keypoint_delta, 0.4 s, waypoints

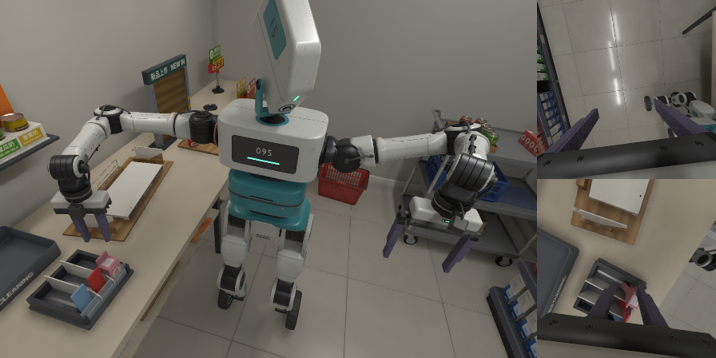R -473 697 581, 0 100 0, 100 0 9, 47. L 399 544 432, 0 100 0, -97 0 26, 128. Base. Camera 851, 4 60 80, 100 -7 0

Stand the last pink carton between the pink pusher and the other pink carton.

R442501575505500469495500530 L500500500 B500500500
